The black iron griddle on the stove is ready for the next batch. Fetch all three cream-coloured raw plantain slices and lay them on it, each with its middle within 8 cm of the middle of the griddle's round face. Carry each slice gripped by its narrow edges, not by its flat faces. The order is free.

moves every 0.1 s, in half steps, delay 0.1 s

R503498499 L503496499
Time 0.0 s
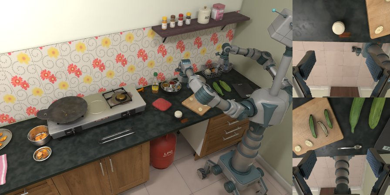C540 R661755644501600499592500540096e739716632 L566748571500600499592500539096e585699493

L503498497
L499500491
L494506483500498500500
R503496497 L489512472501498498500
L484518462501498496500e493522472
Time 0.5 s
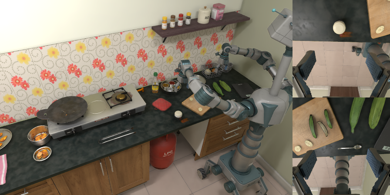C540 R661755644501600499592500540096e739716632 L565749569500600499592500540096e583702490

L482528455502498494500e491530465
L483538453502498494500e488542464
L487550453502500494500e486550463
L494560457501502492500
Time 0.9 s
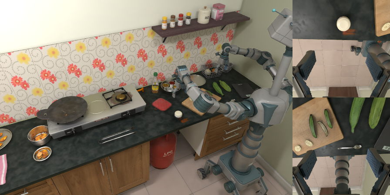C540 R661755644501600499592500540096e739716632 L561757559505600502591495541096e581711480

L502568465502506490500
R504498499 L513576475502512488500e478580477
L527580491503518486500e476588489
L540580506502522488500e476592502
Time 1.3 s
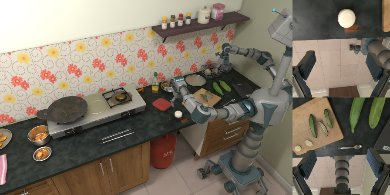C540 R661755644501600499592500540096e739716632 L562773553514599504593485535096e577727474

L552578521503526491500e475592521
L563572538505532491500e473592533
L573564550505538493500e476592549
L578548560505540498500e476578566
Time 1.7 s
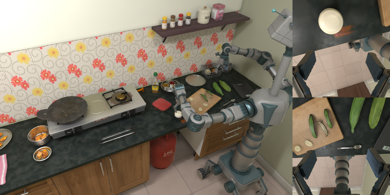C540 R661755644501600499592500540096e739716632 L573791559523597503597477513096e572746481

L584540562506544500500e481560576
L583526564508546503500e485544577
L582516562508544507500e489532583
L579506557507544511500e491520582
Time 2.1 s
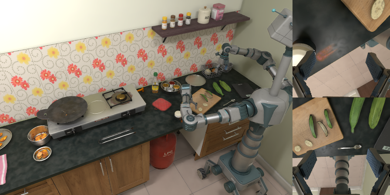C540 R661755644501600499592500540096e739716632 L591800573522598499595478479096e569757498

L574500548506542513500e495506579
L564496540506538513500e500496577
L558494534505536515500e501488568
L548492526505532515500e503490556
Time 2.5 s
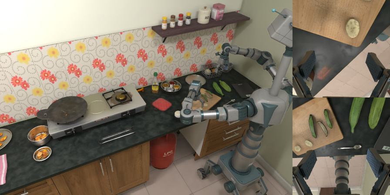C540 R661755644501600499592500540096e739716632 L606800584512599498585489449096e568756515

L539492521504526512500e504486548
L531492515503522510500e503486537
L522492510503516510500e505490532
L515494505502510505500e502492518
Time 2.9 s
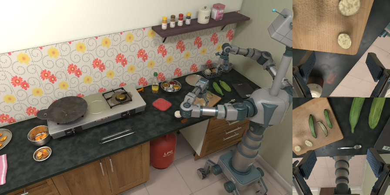C540 R661755644501600499592500540096e739716632 L613799588502600499574498433096e569753523

L508496501501504503500
hold
hold
hold
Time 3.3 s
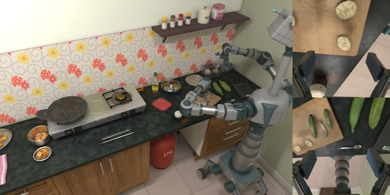C540 R661755644501600499592500540096e738716632 L614799589500600500572500431096e569753524

hold
hold
L503496499
L504494499
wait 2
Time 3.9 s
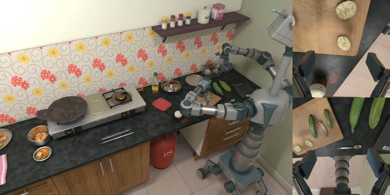C540 R661755644501600499592500540096e738716632 L615799589500600500572500431096e569753525

hold
R520504499 L503502497500490500460
R539510499 L504508495500478500460
R559516502 L506512494500472500460
R571522504 L506514494500468500466
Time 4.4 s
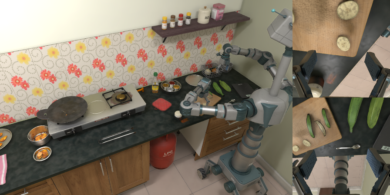C540 R664756644501600499592500540096e743717633 L615800588500600500578500437086e569753524

R578526503500500500500 L506518496502466501500
R580526502 L506518496502466501500
R576522502500500500500e568512506 L506518496500466500500
R565520502 L504516495500466500500
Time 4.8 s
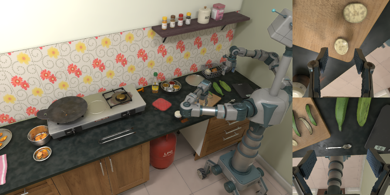C540 R683763645500600500592500540096e763722637 L616805588500600500592500462052e569756523

R549514501500500500500 L503510497500472500500
R534510500 L501506498500480500500
R519504501 L500502500
L503500499500498500500
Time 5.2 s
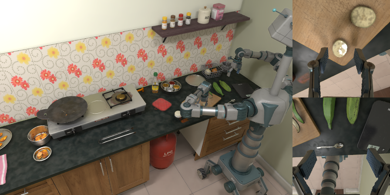C540 R692766646500600500592500540096e771723637 L616808587500600500598500480052e569757523

hold
hold
hold
hold
R503494497
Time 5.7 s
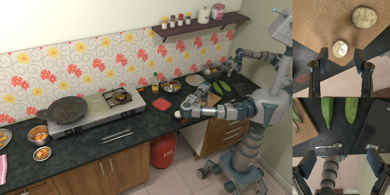C540 R692767646500600500592500540096e771723637 L616808587500600500598500480052e569757523

hold
hold
hold
L501498498500502500500
L501502498500506500500
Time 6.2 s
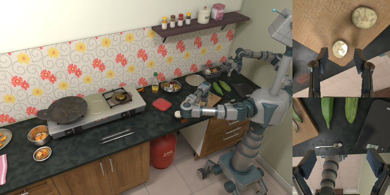C540 R692766645500600500592500540096e771723637 L616808587500600500598500480052e569757523

L500506500500508500500
L500508500500508500500
L501508498502508501500
L501508498501510503500
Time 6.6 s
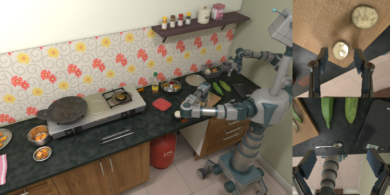C540 R692766646500600500592500540096e771723637 L615810587501600500597499474052e569757522

L502506501499508502500
L502506501500504500500
L502508501
L503508499
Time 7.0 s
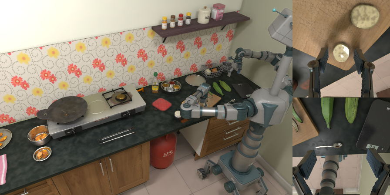C540 R692766646500600500592500540096e771723637 L615812587500600500595500470052e570758522

L503506499
L503506499
L503496499
hold
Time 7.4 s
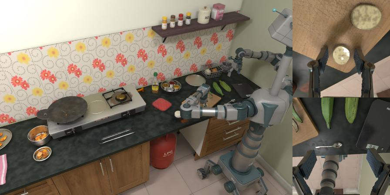C540 R692766645500600500592500540096e771723637 L615814587500600500595500470053e570759522

hold
hold
hold
hold
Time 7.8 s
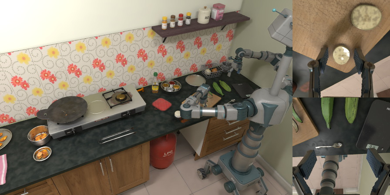C540 R692766645500600500592500540096e771723637 L615813587500600500595500470052e570759522

L501496498
L501494498500500500476
L503492499
hold
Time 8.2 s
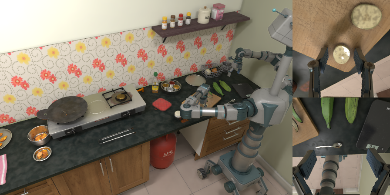C540 R692766645500600500592500540096e771723637 L615813587500600500595500470045e569759522

hold
hold
hold
hold
hold
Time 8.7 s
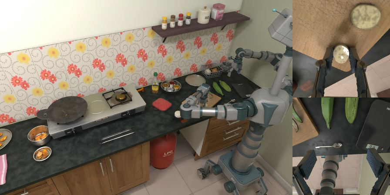C540 R692766645500600500592500540096e771723637 L615813587500600500595500470032e570758522

L503474499500490500500
L502448501500478500500
L500424511500468500500
L496410524500464500500
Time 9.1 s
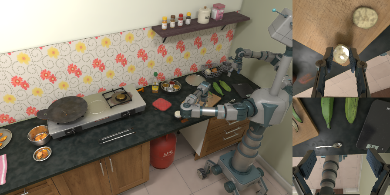C540 R692766645500600500592500540096e771723637 L615803589500600501599500484032e569755523

L491410543498464499500
L486416563498464499500
L483424577499462502500
L480432584501462503500e522458568
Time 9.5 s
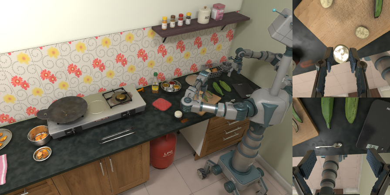C540 R692766646500600500592500540096e771723637 L611785602500600499599500513032e572749535

L480436584502462501500e526442563
L480436584502462501500e531442562
L480440578501462503500e534448559
L482448568501464503500e535460551
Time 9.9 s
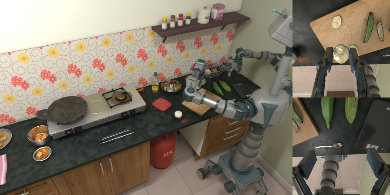C540 R692766646500600500592500540096e771724637 L606772620501600498591500541032e578737549

L487456553504470501500e529468538
L493476531503480503500e521480529
L496486516501490503500e514484516
L499494504e506494506
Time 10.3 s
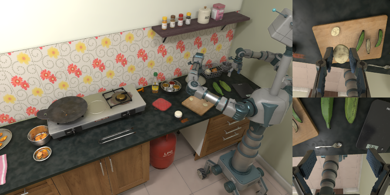C540 R692766646500600500592500540096e771723637 L604765629500600499583501555032e583731554

hold
hold
hold
hold
B500501500
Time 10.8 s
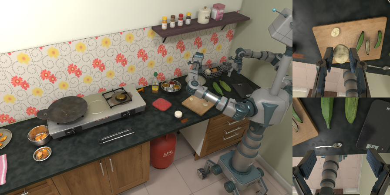C540 R692766646500600500592500540096e771723637 L604766629500600500583500555032e583731554

B498503499
B496507497
B495511495
B494516494
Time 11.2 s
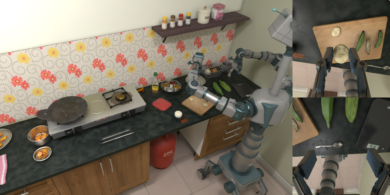C540 R692766644500600500592500539096e770723634 L604766628499600499584501554032e581731553

B492520492
B490523491
B488526490
B486529488
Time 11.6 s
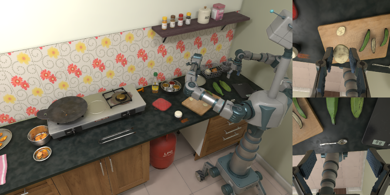C540 R687766636500600500593500536096e765723625 L598766623500600499585501552032e574731548

B485533486
B484536485
B483539484
B482542483
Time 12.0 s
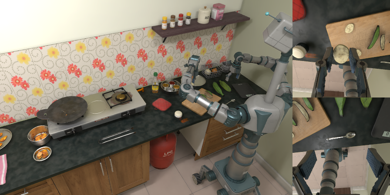C540 R681766624500600500595500532096e758723609 L591766615499600500588501548032e564731542

B480546482
B478549480
B478551479
B477553479
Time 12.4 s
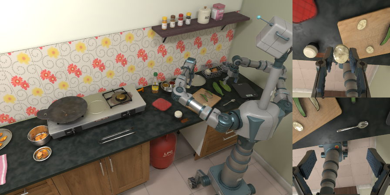C540 R671766609500600500596500526096e747723589 L581766605500600500590501543032e549731534

B476556477
B475558476
B474560476
B473562476
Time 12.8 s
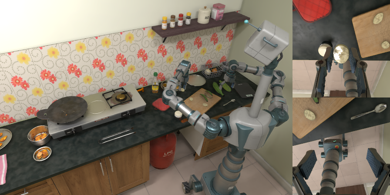C540 R658766592500600500598500519096e733723566 L568766594500600500593501536032e531731526

B472564474
B472564474
B472566473
B472567473
